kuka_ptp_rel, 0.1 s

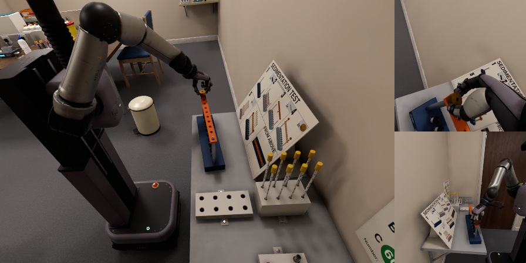R joints 148 -9 43 105 -72 -23 74, 456 143 978, 0 0 -100, 90 43 0, 23, tips 13 20 104, 20 56 105, 5 57 105, -8 37 47. Torso joints 736. Base. Camera 470 -620 1437, -6 74 -67, 100 -1 -9

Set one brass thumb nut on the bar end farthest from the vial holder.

PTP_REL {A1 -0.04, A2 -0.02, A3 0.00, A4 0.05, A5 -0.20, A6 0.02, A7 0.21}
GRIP(8.9)
SET_index({index_x 0.4, index_y -1.0, index_z 0.1})
